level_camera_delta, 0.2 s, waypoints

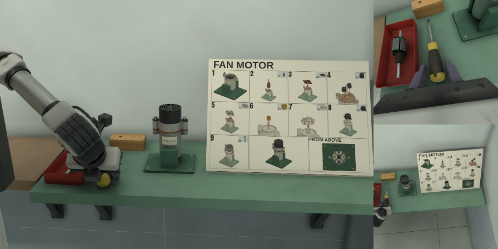R -196 449 882, 5 72 69, 100 0 -8, 47. Camera 472, 0 34 94, 100 0 0

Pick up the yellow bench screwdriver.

R499504500502500500460
